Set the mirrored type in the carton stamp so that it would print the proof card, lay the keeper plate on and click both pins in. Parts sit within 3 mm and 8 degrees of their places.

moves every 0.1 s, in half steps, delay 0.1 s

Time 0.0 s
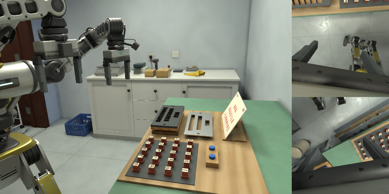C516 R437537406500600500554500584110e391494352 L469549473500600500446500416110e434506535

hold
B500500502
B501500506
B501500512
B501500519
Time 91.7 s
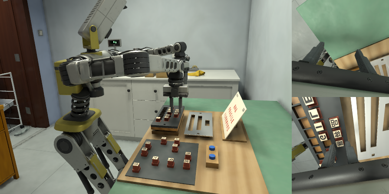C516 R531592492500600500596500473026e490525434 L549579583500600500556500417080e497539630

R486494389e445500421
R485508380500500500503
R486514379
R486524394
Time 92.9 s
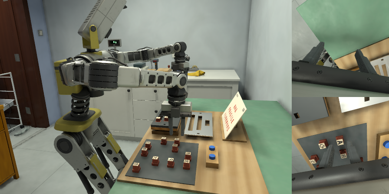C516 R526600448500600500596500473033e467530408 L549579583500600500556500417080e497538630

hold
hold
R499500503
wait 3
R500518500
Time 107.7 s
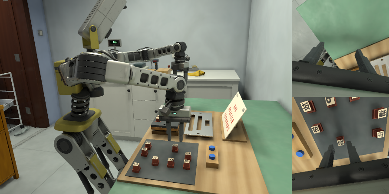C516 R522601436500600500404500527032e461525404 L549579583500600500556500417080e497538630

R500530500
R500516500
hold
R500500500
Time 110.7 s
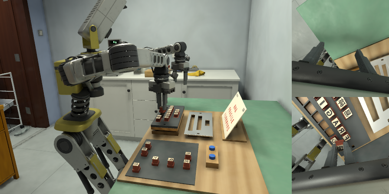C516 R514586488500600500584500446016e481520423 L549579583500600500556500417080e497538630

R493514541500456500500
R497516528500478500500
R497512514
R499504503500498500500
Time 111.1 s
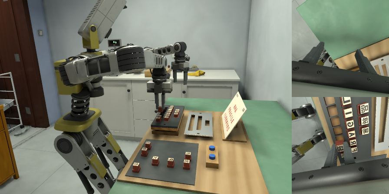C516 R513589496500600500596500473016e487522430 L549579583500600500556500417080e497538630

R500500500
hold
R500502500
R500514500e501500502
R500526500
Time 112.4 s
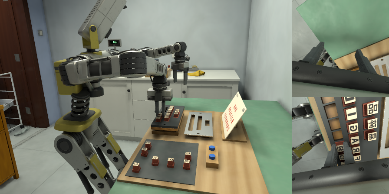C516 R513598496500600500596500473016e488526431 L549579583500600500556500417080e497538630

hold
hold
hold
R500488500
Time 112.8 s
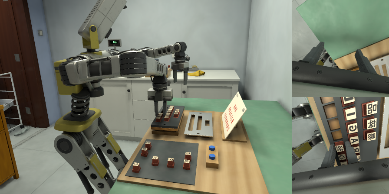C516 R513598496500600500596500473026e488527431 L549579583500600500556500417080e497538630

R499464498
R503452476
R511456437
R516470402500500500503
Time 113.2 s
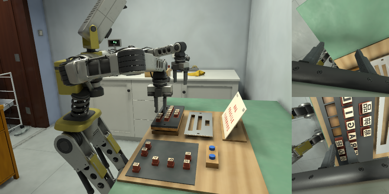C516 R513592494500600500596500473026e486524429 L549579583500600500556500417080e497538630

R520490386
R521502380e440508436
R521506377e438504443
R521504377
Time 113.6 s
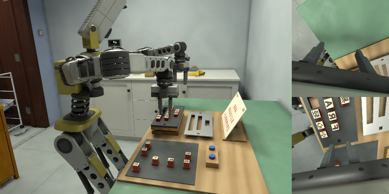C516 R517588470500600500596500473029e474524414 L549579583500600500556500417080e497538630

R520504378
R520506378500500500503
R521506377
R522506379
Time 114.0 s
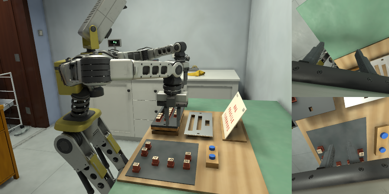C516 R522589443500600501596500473032e462527404 L549579583500600500556500417080e497538630

R522508382
R518518394e488506493
R514534416
R510542443
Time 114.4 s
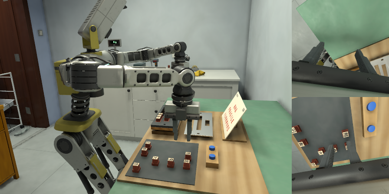C516 R527592417500600501596500473032e457529401 L549579583500600500556500417080e497538630

R507538467
R504524485
hold
hold
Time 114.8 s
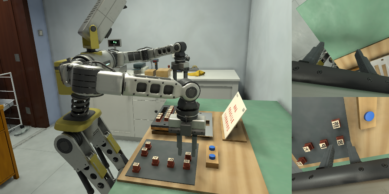C516 R528599409500600500596500473032e457532401 L549579583500600500556500417080e497538630

hold
R500500500
R500504500
R500520500
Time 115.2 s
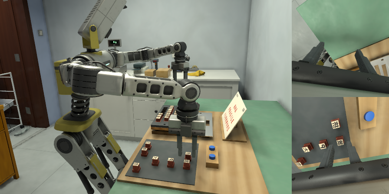C516 R528600409500600500596500473032e457532401 L549579583500600500556500417080e497538630

R500536500
R500538500
R500530500
R500516500
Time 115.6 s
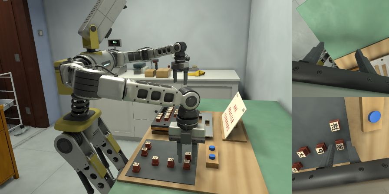C516 R528607409500600500596500473032e458534402 L549579583500600500556500417080e497538630

hold
hold
R500500500500500500478
hold
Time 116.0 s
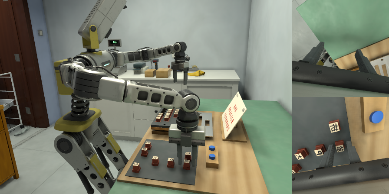C516 R528608409500600500596500473030e458535402 L549579583500600500556500417080e497538630

hold
hold
hold
R498500501500500500490
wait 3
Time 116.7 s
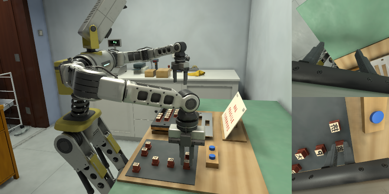C516 R528608409500600500596500473016e458535402 L549579583500600500556500417080e497538630

R500476500
R500448500
R499418510
R497404528
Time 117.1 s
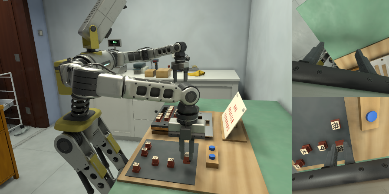C516 R528600409500600500596500473016e457533401 L549579583500600500556500417080e497538630

R492422563
R485454597e507472507
R483480615
R484494619
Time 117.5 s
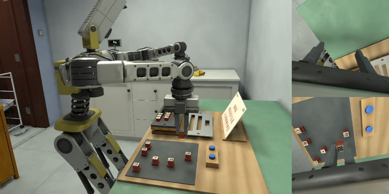C516 R526586425500600500596500473016e457527402 L549579583500600500556500417080e497538630

R483502622
R483502622
R483500622e551488536
R482502620e556486544
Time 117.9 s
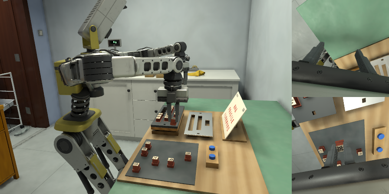C516 R522586452500600500596500473016e464525406 L549579583500600500556500417080e497538630

R482502620e559486552
R483502622e558486558
R482500620
R484500617
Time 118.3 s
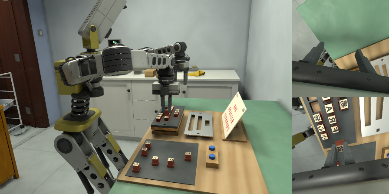C516 R518586479500600500596500473016e477521417 L549579583500600500556500417080e497538630

R487504603
R488510583
R492514556
R495516532
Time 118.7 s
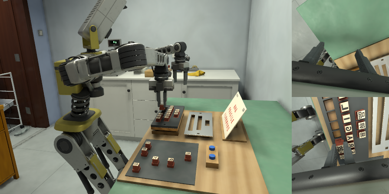C516 R515587500500600500596500473016e488521432 L549579583500600500556500417080e497538630

R499512513
hold
R500500500
hold
R500502500
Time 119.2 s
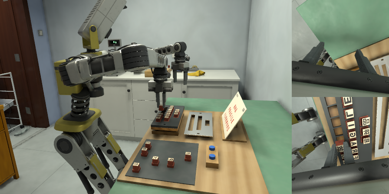C516 R514589503500600500596500473016e490522436 L549579583500600500556500417080e497538630

R500514500
R500528500
R502532499
R502528499
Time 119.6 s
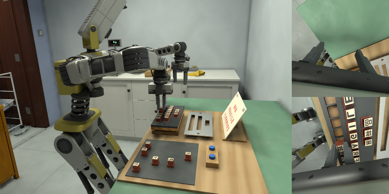C516 R514593503500600500596500473016e490524436 L549579583500600500556500417080e497538630

R500524500
R501518502
R503510501
hold
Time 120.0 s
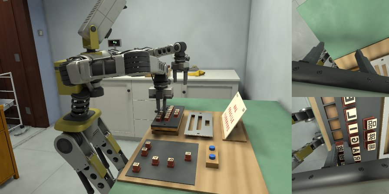C516 R514598503500600500596500473016e491526436 L549579583500600500556500417080e497538630

hold
R500500500500500500510
hold
hold
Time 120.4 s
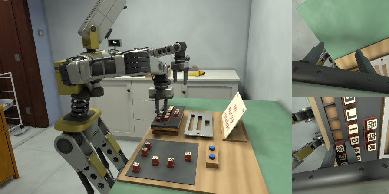C516 R515598503500600500596500473026e491527436 L549579583500600500556500417080e497538630

R500500500
R499488498
R499464496
R493452476
R482456440e463472445
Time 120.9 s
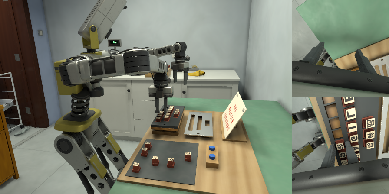C516 R514595502500600500596500473026e490525436 L549579583500600500556500417080e497538630

R472472408500500500503e444480420
R467490390e430494410
R465502384498500501500
R465506384
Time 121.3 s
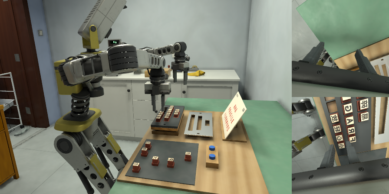C516 R509588484500600500596500473029e479521419 L549579583500600500556500417080e497538630

R464506382498500501503
R462506383
R462508383
R465510384
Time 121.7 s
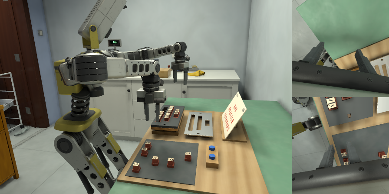C516 R501589458500600500596500473032e457525402 L549579583500600500556500417080e497538630

R469520396
R474536419
R484542443
R490536468
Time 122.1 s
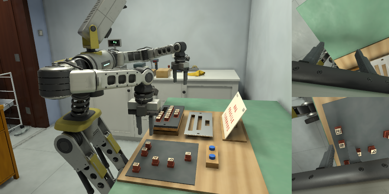C516 R494594436500600500596500473032e436532394 L549579583500600500556500417080e497538630

R497522485500500500500
R499510496
hold
hold
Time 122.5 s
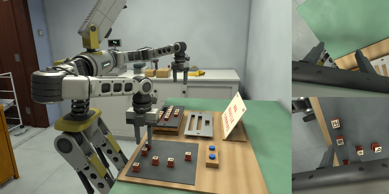C516 R493600431500600500596500473032e432534394 L549579583500600500556500417080e497538630

hold
R500518500
R500536500e506500501
R500540500
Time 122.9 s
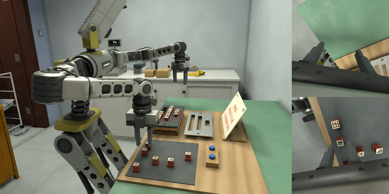C516 R493602431500600500596500473032e433534394 L549579583500600500556500417080e497538630

R501530502
R500516500
hold
R500500500
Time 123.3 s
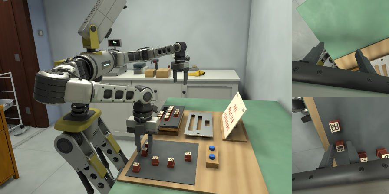C516 R493608431500600500596500473032e434534394 L549579583500600500556500417080e497538630

R500500500500500500478
hold
hold
hold
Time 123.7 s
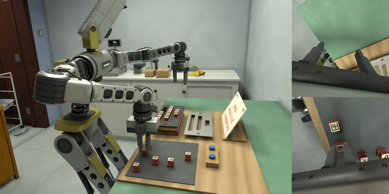C516 R493608431500600500596500473016e434534394 L549579583500600500556500417080e497538630

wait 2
R500476500500500500490
R501448502
R503420512
R508404526
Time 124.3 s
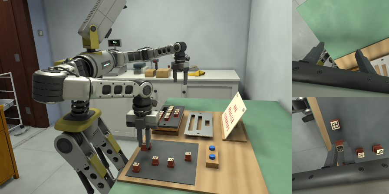C516 R493600432500600500596500473016e433534394 L549579583500600500556500417080e497538630

R518422560
R528454592e581458520
R534480612
R535494616
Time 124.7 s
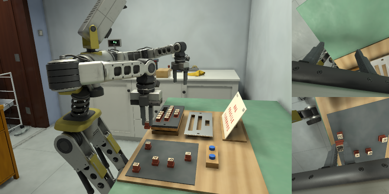C516 R498586447500600499596500473016e443527396 L549579583500600500556500417080e497538630

R533502617
R536504618
R536504618e598482578
R535502616e590482587
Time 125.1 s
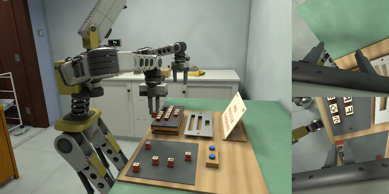C516 R505586473499600499596501473016e467522409 L549579583500600500556500417080e497538630

R536500615e580492591
R534502612e571500595
R530506598e554504584
R525510580e539504573
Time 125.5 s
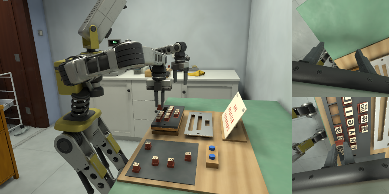C516 R513586498499600499596501473016e486519430 L549579583500600500556500417080e497538630

R517514554
R510516532
R504512514
R502504503
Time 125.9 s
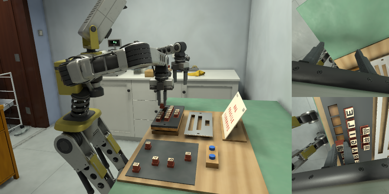C516 R516589509499600500596501473016e492521442 L549579583500600500556500417080e497538630

hold
hold
R501514497
R501528497
R499532498
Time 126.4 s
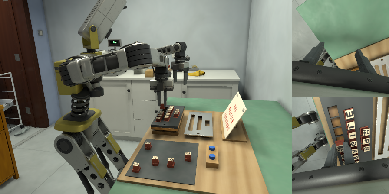C516 R516590509500600500596500473016e492522442 L549579583500600500556500417080e497538630

R500528500
R500524500
R502520499
hold
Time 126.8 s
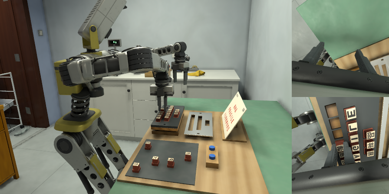C516 R516597509500600500596500473016e493525442 L549579583500600500556500417080e497538630

hold
hold
R502500499499500498510
hold
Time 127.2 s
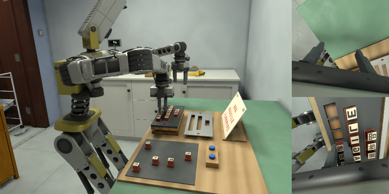C516 R516598509500600500596500473016e493526442 L549579583500600500556500417080e497538630

R500500500500500500500
hold
R500486500
R499462498
R492452474
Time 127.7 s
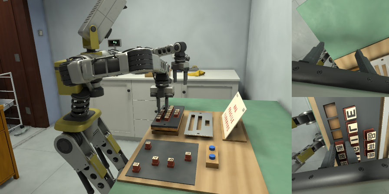C516 R516597508500600500596500473026e493525442 L549579583500600500556500417080e497538630

R481456436
R471472404500500500503
R466490385
R465502379e423502400
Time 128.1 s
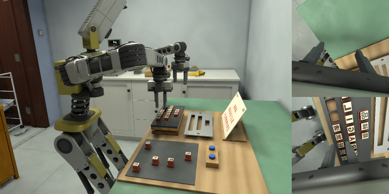C516 R513588496500600500596500473029e486521430 L549579583500600500556500417080e497538630

R463506380e413504407
R463504380e403510413
R464504378e394518422
R464504378498500501503e391524434
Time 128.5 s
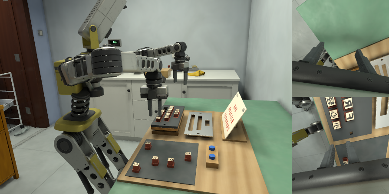C516 R505588469501600500596499473029e467522409 L549579583500600500556500417080e497538630

R464504378e387526446
R465504379e388528459
R465504379e388530469
R464504378
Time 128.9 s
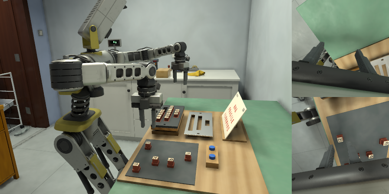C516 R497589442500600500596500473032e442528396 L549579583500600500556500417080e497538630

R465508379
R468518391
R474534411
R483542439
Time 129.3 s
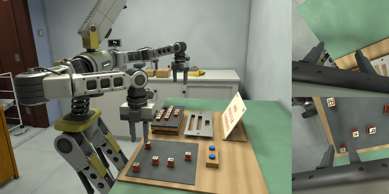C516 R489592417500600500596500473032e421535393 L549579583500600500556500417080e497538630

R491538465
R496524483
hold
hold
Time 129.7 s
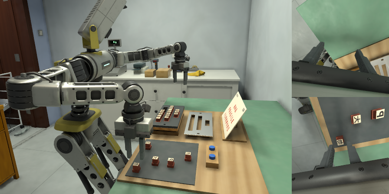C516 R486599407500600500596500473032e416537394 L549579583500600500556500417080e497538630

hold
hold
R500520500
R500538500
R500540500
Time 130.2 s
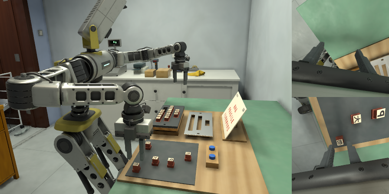C516 R486601407500600499596500473032e416537394 L549579583500600500556500417080e497538630

R500530500
R500518500
hold
hold
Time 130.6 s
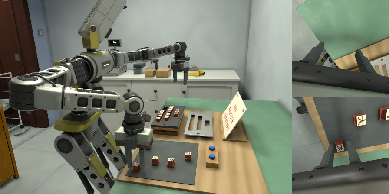C516 R486608407500600499596500473032e417537394 L549579583500600500556500417080e497538630

R500498500500500500478
hold
hold
hold
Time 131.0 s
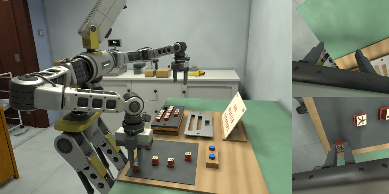C516 R486608407500600499596500473016e417537394 L549579583500600500556500417080e497538630

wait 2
R500476500
R501446502
R504418514
R508402530
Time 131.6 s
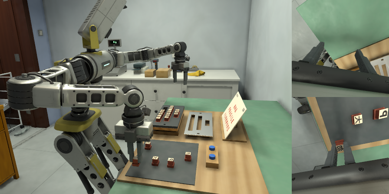C516 R487600408500600499596500473016e416537394 L549579583500600500556500417080e497538630

R519422564
R530456598e565470500
R535482616501500502500e583462502
R536496618e593462510
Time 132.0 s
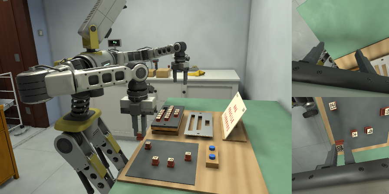C516 R492585424500600499596500473016e424533393 L549579583500600500556500417080e497538630

R535504621e602466519
R536504622e609468530
R536502622e613470542
R536500622e609472552
